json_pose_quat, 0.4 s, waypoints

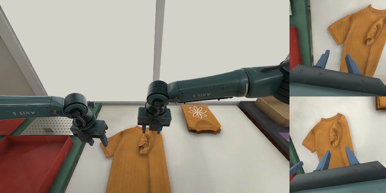R 458 -27 953, 20 6 -98, -1 -100 -6, 47. L 430 187 911, 9 -9 -99, -14 -99 8, 51. Base. Head 0 35. Camera 117 0 1357, 82 0 -57, 0 -100 0
{"right": {"position": [0.458, -0.027, 0.953], "rotation": [0.029, -0.994, 0.009, -0.102], "gripper": 0.047}, "left": {"position": [0.430, 0.187, 0.911], "rotation": [0.043, 0.996, -0.068, 0.047], "gripper": 0.051}, "base": [0.000, 0.000, 0.000], "head": [-0.001, 0.612]}

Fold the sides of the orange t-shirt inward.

{"right": {"position": [0.451, -0.034, 0.958], "rotation": [0.039, -0.994, 0.001, -0.106]}, "left": {"position": [0.452, 0.198, 0.911], "rotation": [0.032, 0.996, -0.071, 0.053]}}
